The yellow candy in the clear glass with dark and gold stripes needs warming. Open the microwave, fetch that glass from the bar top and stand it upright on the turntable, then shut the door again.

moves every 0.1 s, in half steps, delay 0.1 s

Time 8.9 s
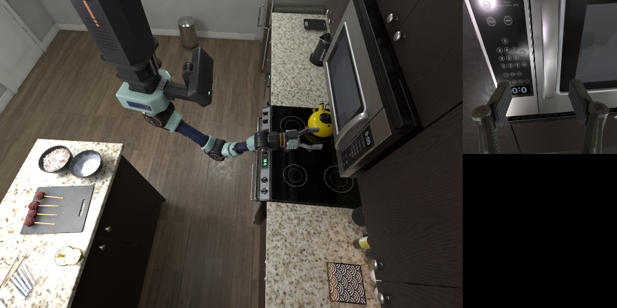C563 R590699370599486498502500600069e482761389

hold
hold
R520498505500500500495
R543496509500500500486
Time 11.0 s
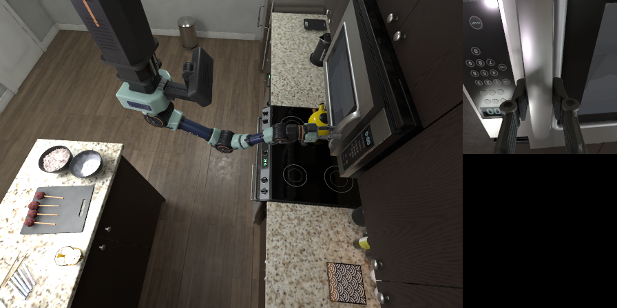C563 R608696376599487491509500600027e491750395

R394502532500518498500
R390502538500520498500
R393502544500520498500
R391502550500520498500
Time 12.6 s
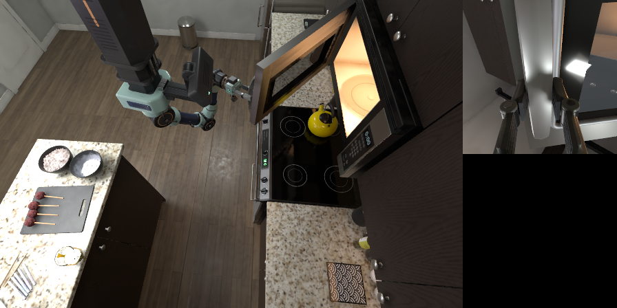C563 R520696429575486435565500576027e457776450

R435500603500512500500
R440500607500510500500
R444500610500510500500
R450500612500510498500
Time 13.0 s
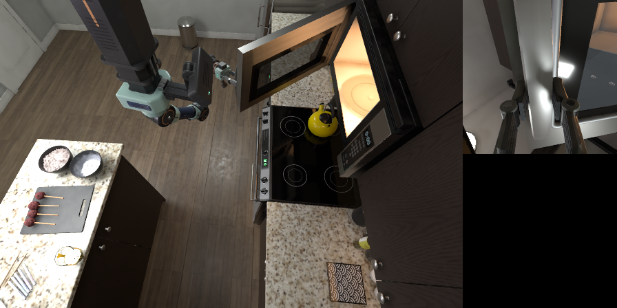C563 R505696451567487427574500568026e448772465

R456500613500508498500
R460500615500506500500
R468500611500506498500
R473500604500504498500
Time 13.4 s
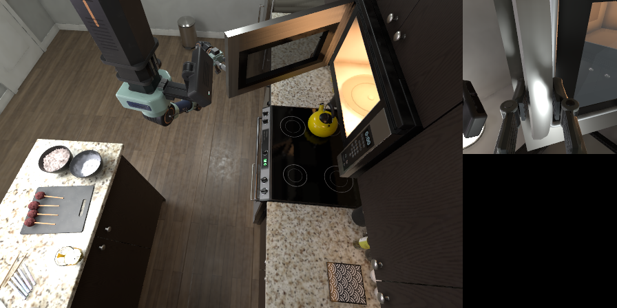C563 R495696476560487421579500561026e441764477

R482500588500502498500
R487500573500500498500
R494500551
R497500536500498498526
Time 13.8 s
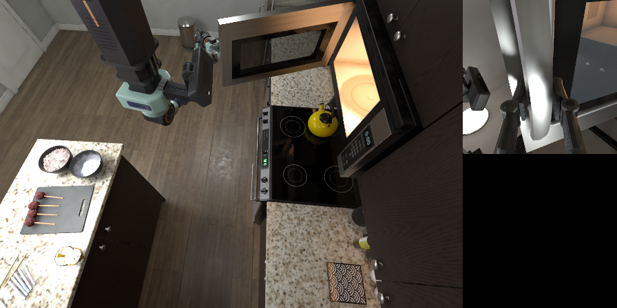C563 R489696495556486419582501557026e438753486

R499500518
hold
hold
hold
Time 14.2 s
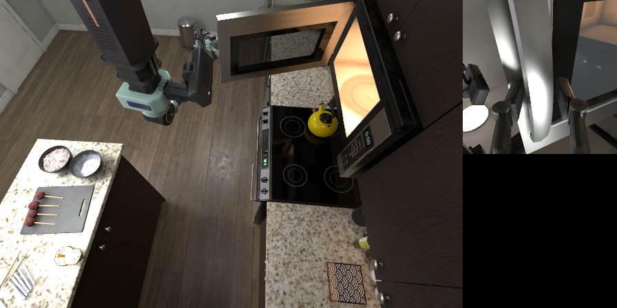C563 R489696500557486419582500557046e437749488

hold
hold
hold
R489504519500496500500
R475508536500492502500
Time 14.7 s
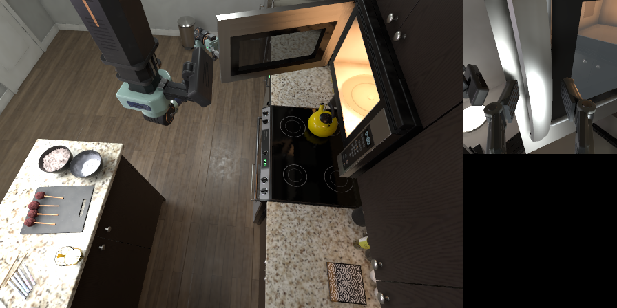C563 R489696500557486419582500558052e437750488

R449512550498488502500
R429520545496484500500
R406530509488486501500
R393538462482494503500
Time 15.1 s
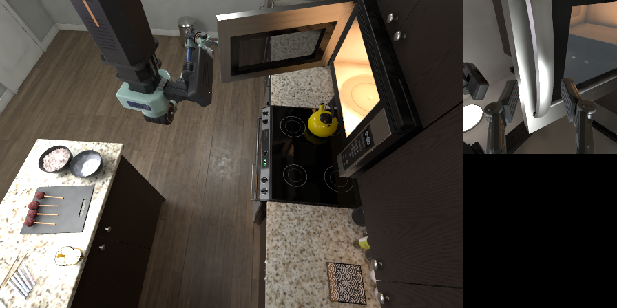C563 R476700509565484426575502566052e429750490

R408544418478506506500
R430544391475518508500
R455542371473530512500
R472540360473540516500
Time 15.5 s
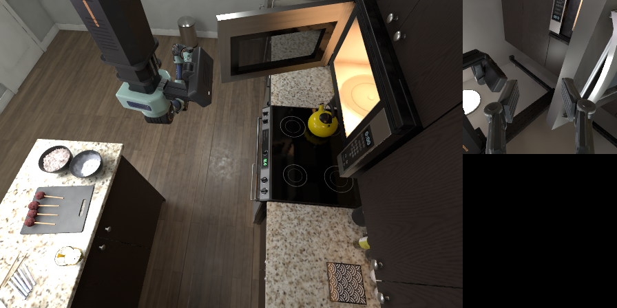C563 R458709490563475426578518560052e418770477

R490536358475548520500
R497536354478556526500
R499534354480564530500
R497534354484568533500
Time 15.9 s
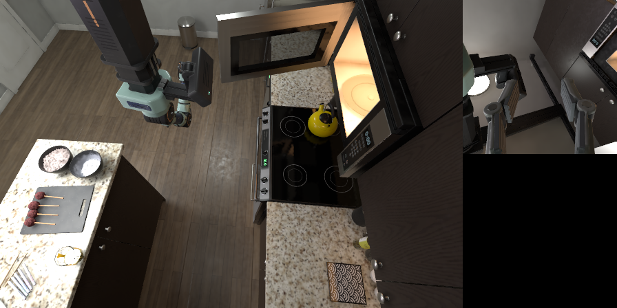C563 R455717459539469413588540525052e421785457

R494532358489572537500
R490530362493574541500
R482530365499574542500
R475528370505574544500
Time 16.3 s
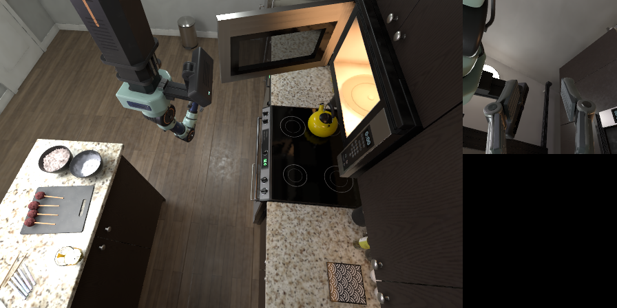C563 R454723429500467406573564477052e426794437

R467526378511572545500
R459526381517572545506
R454526387525570542500
R450526393531568542509
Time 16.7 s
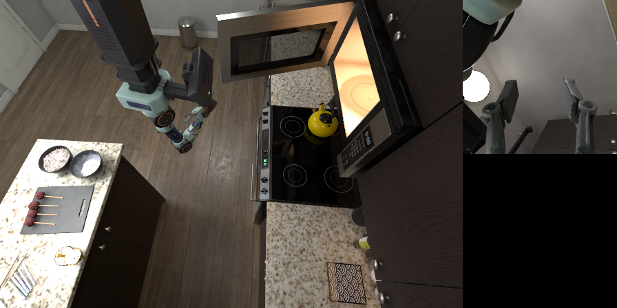C563 R446729402461468414529585455057e423797420

R444528392537566541500
R440528392543560537507
R436526390551556534500
R427528385556554532507
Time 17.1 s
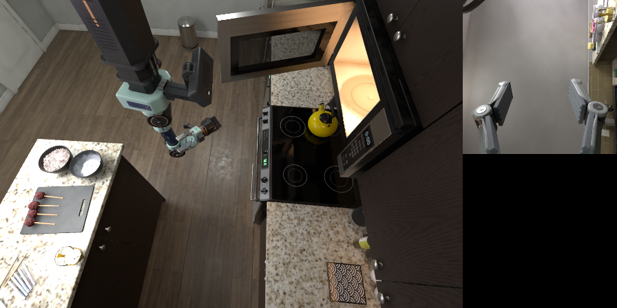C563 R433734379431474433484596479069e415798413

R422528387560544526500
R418528388564538521507
R418528390563530517500
R414528388561522514506
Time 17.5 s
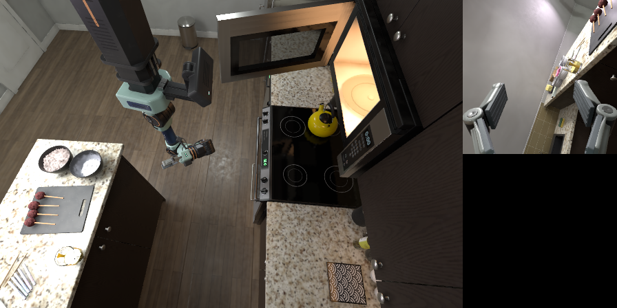C563 R416740354414485451466589530081e414798412

R414526390559514510500
R412526388557508506506
R412524388554500504500
R414524388552496502506
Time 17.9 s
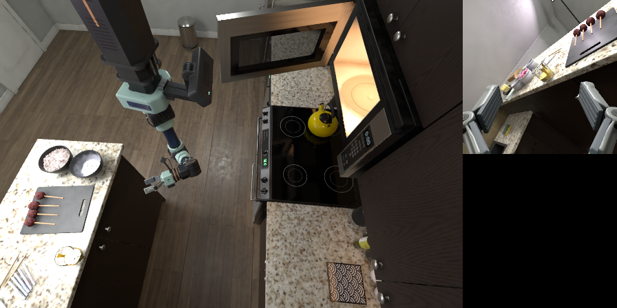C563 R396746329409498458467565568091e419797405

R416524388548492503500
R413524382548486501500
R412524386546482499500
R409522384542482499500
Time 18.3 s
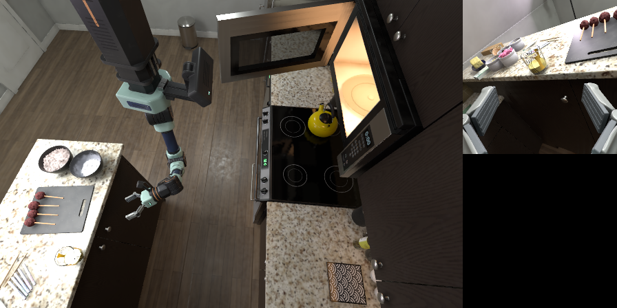C563 R378751305412513455462536585096e419795390

R406522387538480501500
R404520393536478499500
R399520403532480500500
R394516415528484500500
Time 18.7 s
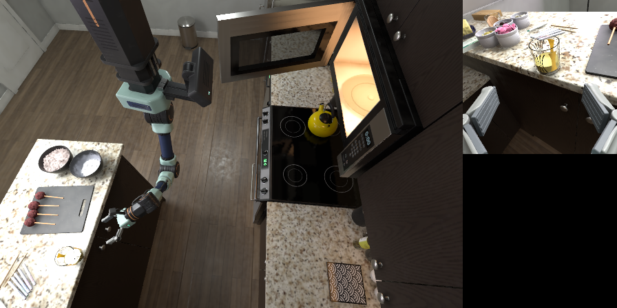C563 R357756281418526449450511586096e411788373

R399514441520492499500
R411508462512498499500
R430506481506500500500
R451502493502502498500
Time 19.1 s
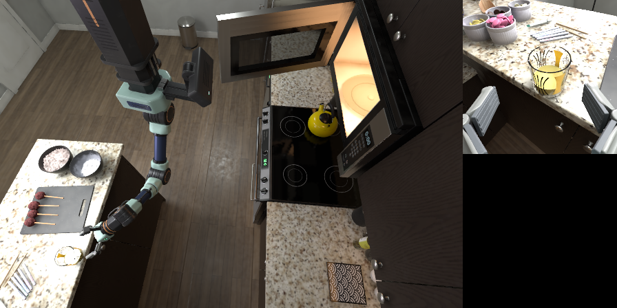C563 R337759269420533450447500585096e401781361

R474502500
hold
hold
hold
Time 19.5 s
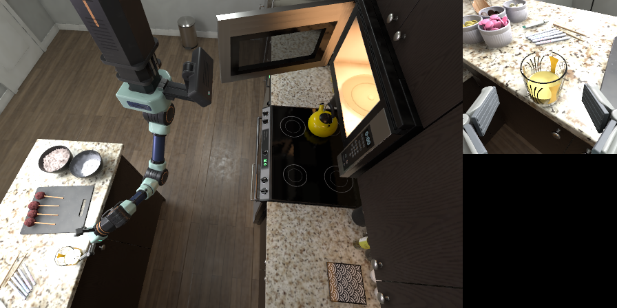C563 R332759268420534451448500585096e398779360

R490512497
R481526493
R473540488
R465550485
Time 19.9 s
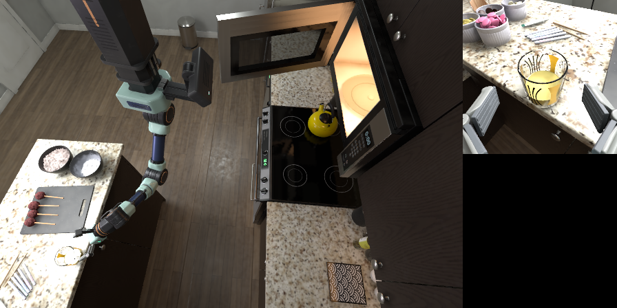C563 R330763267420534451448500585096e397779360

R457550481
R454544477
R452532473
R452524471
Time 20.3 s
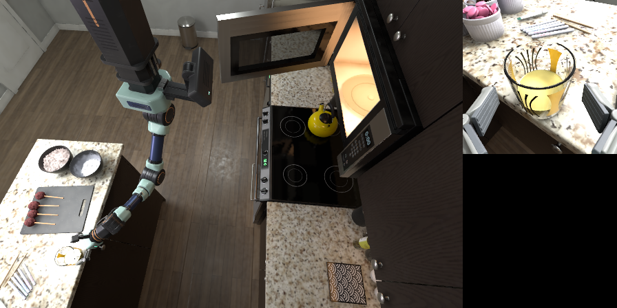C563 R320773263420534451448500585096e394778360

R462516477
R475512484500500500460
R485506491500500500460
R494502496500500500460
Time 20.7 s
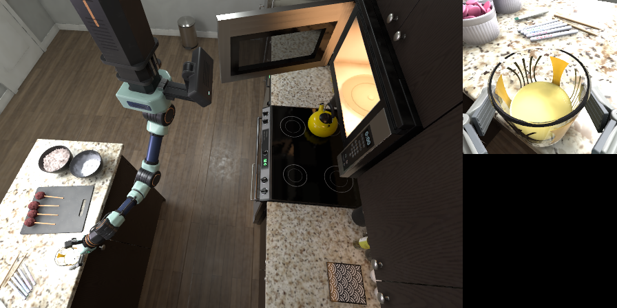C563 R313777258420534451448500585093e389773356

R498500500500500500460
R500500500500500500460
R500500500500500500490
R500500500500500500490
R500500500500500500490
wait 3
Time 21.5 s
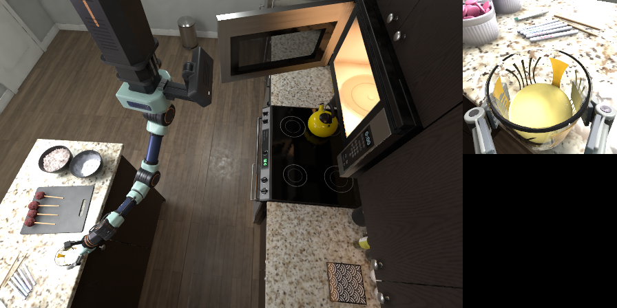C563 R312777258420534451448500585078e389772355

R502486500
R506472502
R520454505
R539446511
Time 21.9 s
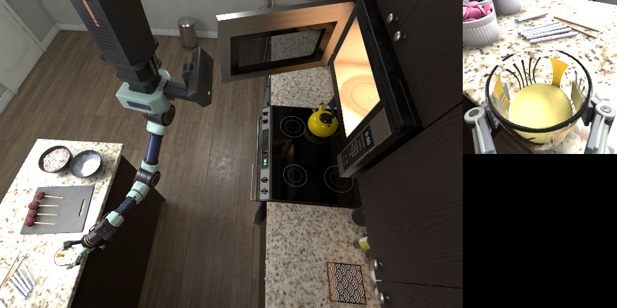C563 R313774258420534451448500585078e389772355

R564446519
R584450528
R605456537500498500500
R613462540
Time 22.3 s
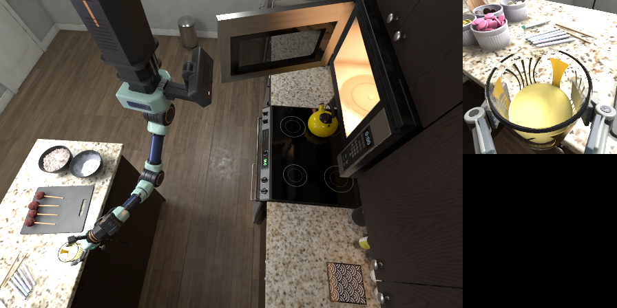C563 R326763263420534451448500585078e395776357

R620468545500498502500
R620474547500498502500
R620478549500496500500
R620478551500494500500
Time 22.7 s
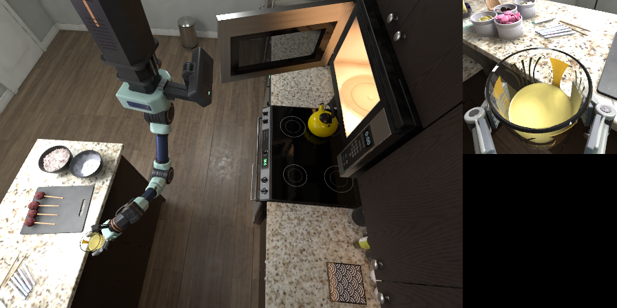C563 R351756272421534449445500584078e406782363

R620480553500492500500
R620480555500490500500
R620480555500490500500
R616480554500488500500
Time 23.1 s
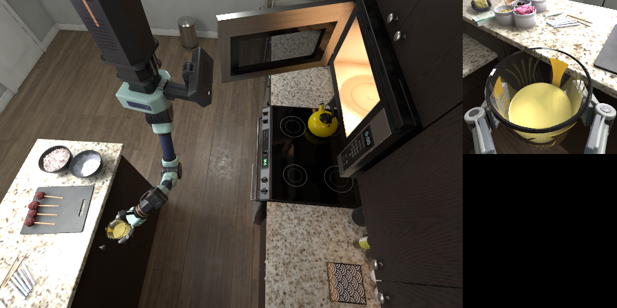C563 R378752284425534443440500580078e417787370

R620480553500484500500
R620478551500482500500
R620476549502480500500
R620476549502478500500
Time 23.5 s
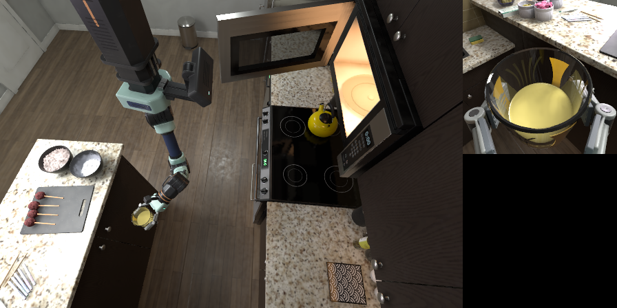C563 R404747296432534435431500572078e427789377

R622474549500476500500
R620474549500474500500
R620474549500472500500
R622474551500470500500
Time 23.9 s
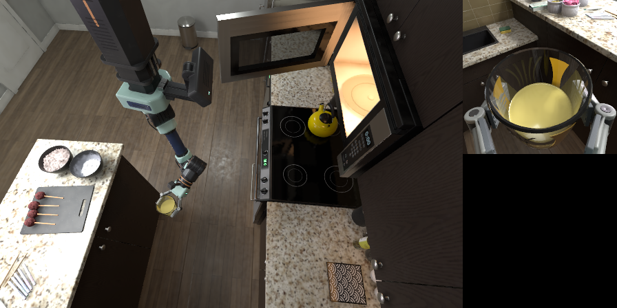C563 R430742307444534424419500559078e438788381

R622472555500470500500
R618472558500470500500
R616472558500468500500
R617472562500466500500
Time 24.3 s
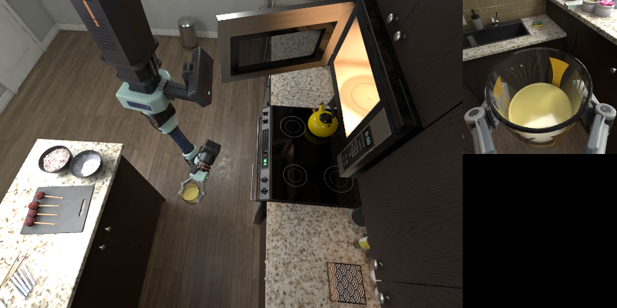C563 R456736319462534414408499540078e451786387

R617470566500466500500
R613470568500468500500
R613470570500466500500
R608470572500466498500
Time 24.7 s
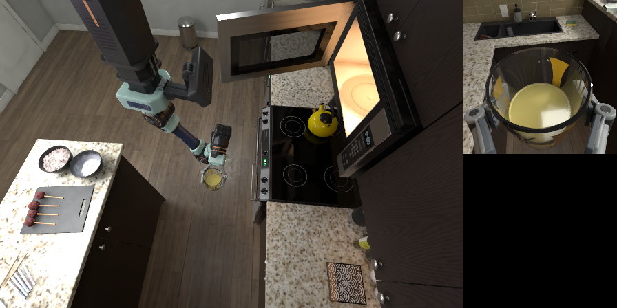C563 R481730333484534407401499517078e463781396

R608470576500466498500
R610468580500464500500
R604468581500464500500
R604468585500464500500
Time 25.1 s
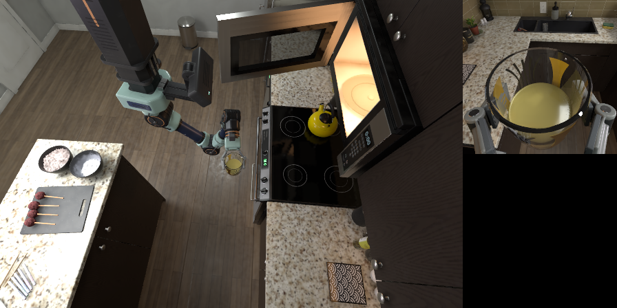C563 R504724349507534406400500492078e472775407

R601468587500464500500
R599466589500464500500
R597466591500464500500
R595466593500464498500
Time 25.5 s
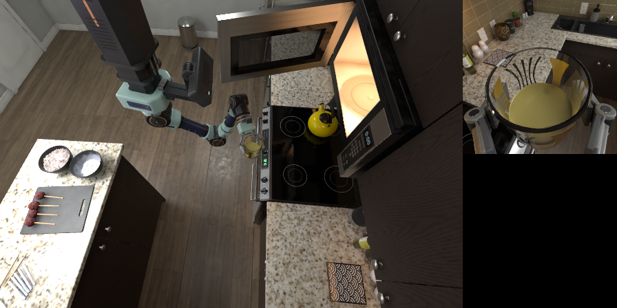C563 R526717368531535411406499467078e480768417

R595464597500464498500
R591464598500464500500
R581466588500466500500
R574468581500468498500
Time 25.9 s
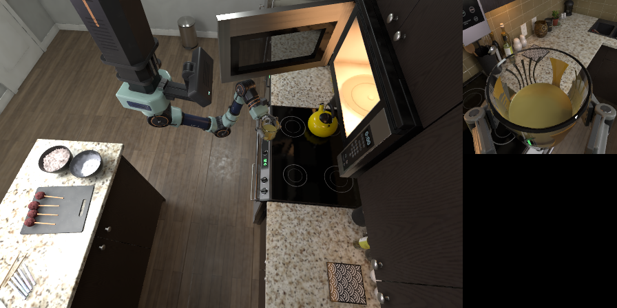C563 R546710388551535422417499445078e485760427

R561472570500474498500
R548478559500478500500
R535482542500484500500
R524488528500488498500
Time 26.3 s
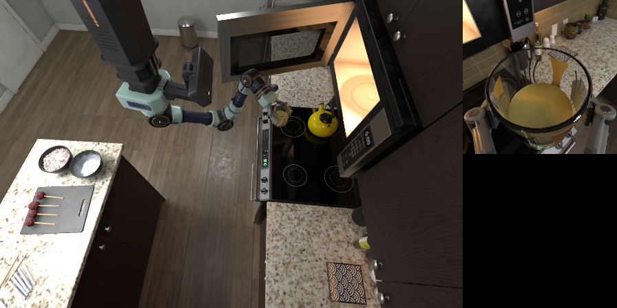C563 R559704403565535433428500430078e488753433

R513492515
hold
hold
R500500500
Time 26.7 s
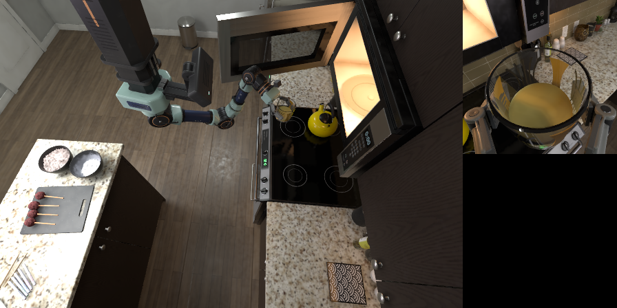C563 R563703407569534436432500427078e489751434

B501500501
B507499506
B517496516
B530494528
B541492539
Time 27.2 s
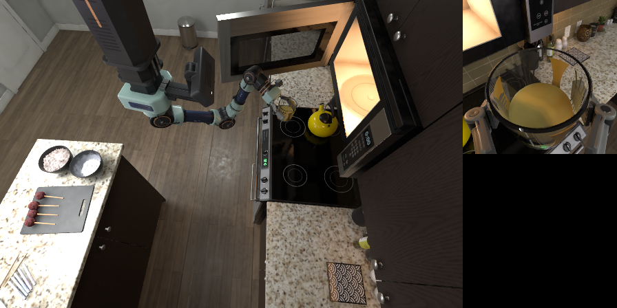C563 R565703409570534438434500425078e491751434

B550490547
B558489553
B562489556
B562489557
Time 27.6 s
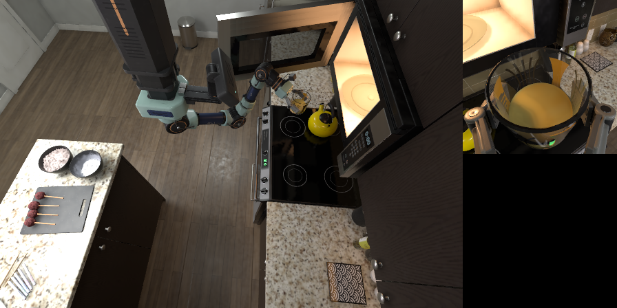C563 R584703420578534448445500417078e507751436

B561489557
B557490553
B549491547
B541492539
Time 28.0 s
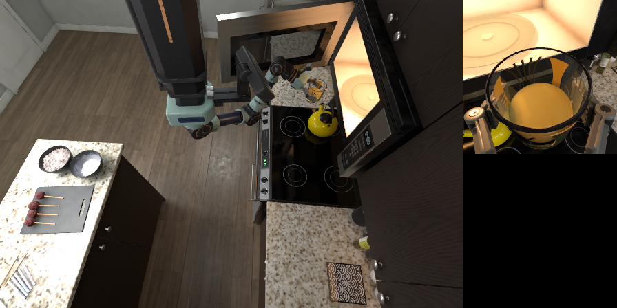C563 R605703439586534462459500409078e527751441

B531494529
B519496517
B507498507
hold
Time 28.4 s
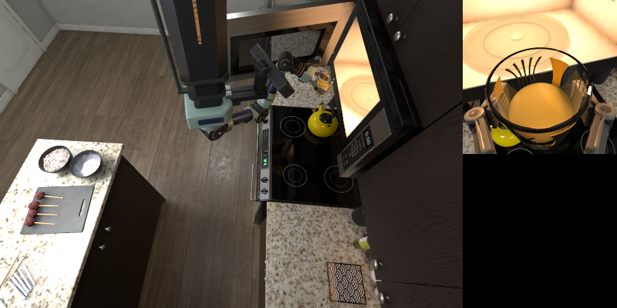C563 R615703450589534470468500405078e537751445

hold
hold
hold
R520498499500496500500
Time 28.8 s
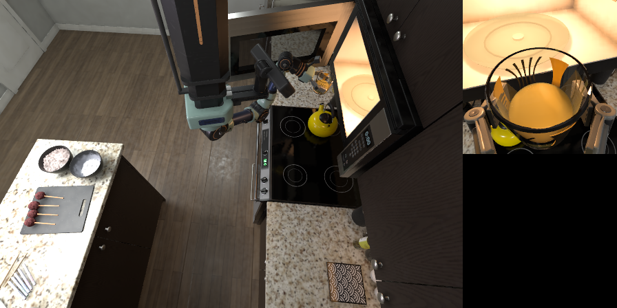C563 R615703450589534470468500405078e537751445

R542498497500494500500
R566498495500490500500
R582498496500486500500
R598498493500484498500
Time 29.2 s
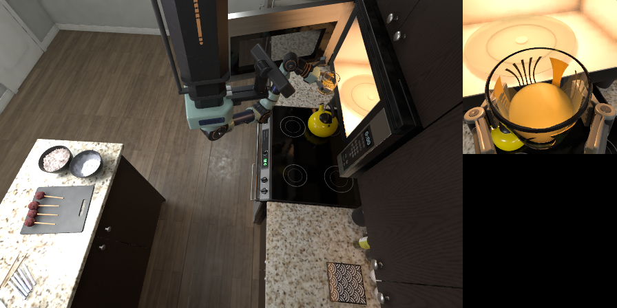C563 R623703450590535474472500404078e540749442

R608498492500482498500
R614498492502480500500
R614496492502480500500
R612496492500480498500
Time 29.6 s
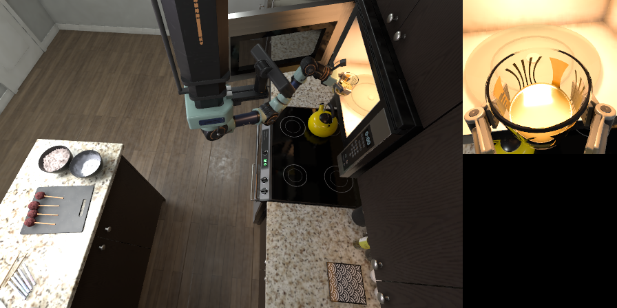C563 R646703448592535484483500401078e550742434

R606498494500480498500
R596496495502482498500
R582496494502486498500
R564500495500488498500
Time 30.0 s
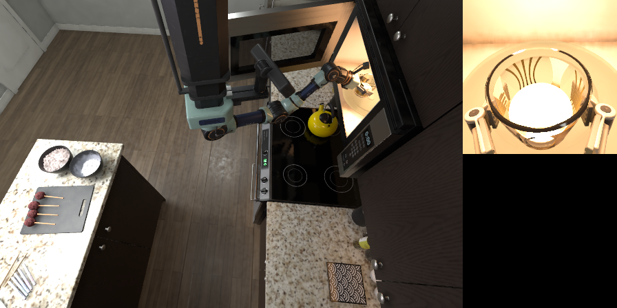C563 R670704447594535496496500400078e558728426

R550504496500490500500
R534512500500494500500
R522518498500496500500
R512522499
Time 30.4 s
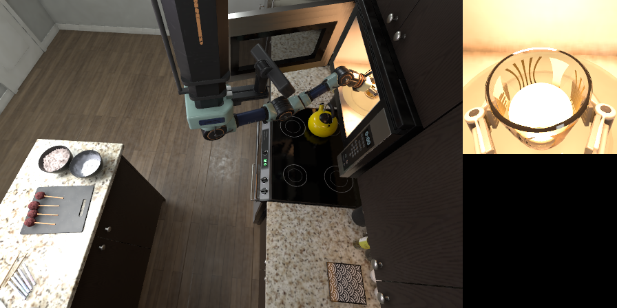C563 R682705446594535502503500400078e561717422

R508516499
R502510502
hold
hold
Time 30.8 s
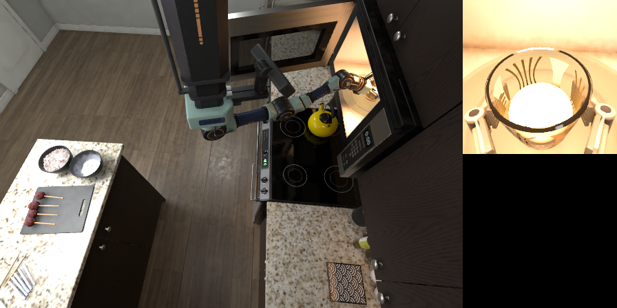C563 R684709446594534503504500400078e561717422

R500502500500500500518
hold
hold
hold
